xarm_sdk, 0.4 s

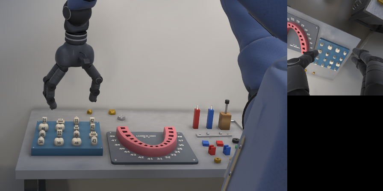R 652 -363 1009, 10 -14 -99, 70 71 -3, 104, tips 0 -64 178, 15 63 179, -15 63 179. Base. Camera 95 777 1420, 27 -92 -30, -95 -31 7
arm.set_servo_cartesian([652.3, -362.6, 1009.4, -178.1, 9.8, 135.6])
arm.set_gripper_position(581)
arm.move_thumb(0.0, -63.5, 178.2)
arm.move_index(15.2, 63.0, 179.1)
arm.move_middle(-15.2, 63.0, 179.1)
base.move(0.0, 0.0, 0.0)

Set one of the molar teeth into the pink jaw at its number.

arm.set_servo_cartesian([703.0, -397.2, 957.1, -177.6, 14.7, 119.2])
arm.set_gripper_position(674)
arm.move_thumb(0.0, -72.4, 176.6)
arm.move_index(15.2, 71.0, 177.7)
arm.move_middle(-15.2, 71.0, 177.7)
base.move(-0.1, 0.0, 0.0)
